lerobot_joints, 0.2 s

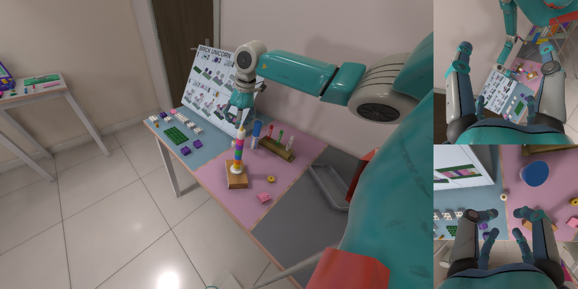R joints 15 38 -10 89 -142 91 63, 439 -432 143, 10 -2 -99, -61 79 -8, 39, tips 0 -26 123, 26 0 123, 0 26 123, -26 0 123. L joints 54 27 -17 93 -62 88 -144, 402 46 557, -41 -87 -28, -88 46 -12, 126, tips 0 73 123, 73 0 123, 0 -73 123, -73 0 123. Torso joints 634. Base. Head -42 42. Camera 138 -56 455, 55 -50 -67, -67 -74 0
{"right_j1.pos": 15.1, "right_j2.pos": 38.2, "right_j3.pos": -9.8, "right_j4.pos": 88.7, "right_j5.pos": -142.0, "right_j6.pos": 91.4, "right_j7.pos": 63.0, "right_grip.pos": 31, "right_thumb_x.pos": 0.0, "right_thumb_y.pos": -26.0, "right_thumb_z.pos": 123.0, "right_index_x.pos": 26.1, "right_index_y.pos": 0.0, "right_index_z.pos": 123.1, "right_middle_x.pos": 0.0, "right_middle_y.pos": 26.1, "right_middle_z.pos": 122.9, "right_ring_x.pos": -26.5, "right_ring_y.pos": 0.0, "right_ring_z.pos": 123.0, "left_j1.pos": 54.3, "left_j2.pos": 26.7, "left_j3.pos": -16.7, "left_j4.pos": 92.6, "left_j5.pos": -61.6, "left_j6.pos": 88.5, "left_j7.pos": -143.6, "left_grip.pos": 100, "left_thumb_x.pos": 0.0, "left_thumb_y.pos": 72.7, "left_thumb_z.pos": 123.1, "left_index_x.pos": 72.8, "left_index_y.pos": 0.0, "left_index_z.pos": 123.1, "left_middle_x.pos": 0.0, "left_middle_y.pos": -72.8, "left_middle_z.pos": 123.1, "left_ring_x.pos": -72.8, "left_ring_y.pos": 0.0, "left_ring_z.pos": 123.1, "t1.pos": 634.4, "forward.pos": 0.0, "left.pos": 0.0, "turn_left.pos": 0.0, "pan.pos": -42.1, "tilt.pos": 42.0}

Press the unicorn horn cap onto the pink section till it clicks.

{"right_j1.pos": 20.3, "right_j2.pos": 35.9, "right_j3.pos": -14.0, "right_j4.pos": 76.1, "right_j5.pos": -141.4, "right_j6.pos": 87.8, "right_j7.pos": 56.6, "right_grip.pos": 31, "right_thumb_x.pos": 0.0, "right_thumb_y.pos": -26.1, "right_thumb_z.pos": 123.0, "right_index_x.pos": 26.8, "right_index_y.pos": 0.0, "right_index_z.pos": 123.0, "right_middle_x.pos": 0.0, "right_middle_y.pos": 26.0, "right_middle_z.pos": 123.0, "right_ring_x.pos": -26.6, "right_ring_y.pos": 0.0, "right_ring_z.pos": 123.0, "left_j1.pos": 54.3, "left_j2.pos": 26.6, "left_j3.pos": -16.7, "left_j4.pos": 92.6, "left_j5.pos": -61.6, "left_j6.pos": 88.5, "left_j7.pos": -143.6, "left_grip.pos": 100, "left_thumb_x.pos": 0.0, "left_thumb_y.pos": 72.7, "left_thumb_z.pos": 123.1, "left_index_x.pos": 72.8, "left_index_y.pos": 0.0, "left_index_z.pos": 123.1, "left_middle_x.pos": 0.0, "left_middle_y.pos": -72.8, "left_middle_z.pos": 123.1, "left_ring_x.pos": -72.8, "left_ring_y.pos": 0.0, "left_ring_z.pos": 123.1, "t1.pos": 634.5, "forward.pos": 0.0, "left.pos": 0.0, "turn_left.pos": 0.0, "pan.pos": -42.1, "tilt.pos": 41.9}
